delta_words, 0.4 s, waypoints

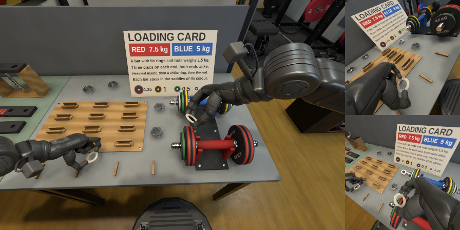R 61 313 236, -53 78 -33, -20 27 94, 34, tips 16 21 124, 24 70 125, 6 69 125, -10 42 57, -22 41 52. L -275 474 184, 26 96 -10, -43 2 -90, 21, tips 17 -21 107, 17 -70 108, 7 -44 65, -10 -42 57, -21 -41 52. Base. Head -2 47. Camera 1323, 0 79 62, 100 0 0

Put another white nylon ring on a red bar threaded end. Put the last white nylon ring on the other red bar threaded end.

R right 123 up 8 near 5 tipnear 23 cw 17 tipleft 10 close 15t500508499i500496499m500497499r500500500l501499501 L right 41 up 11 away 34 tipnear 8 ccw 20 tipright 13 close 15t500497499i501505498m500500500r500501501l500500500 B500500500
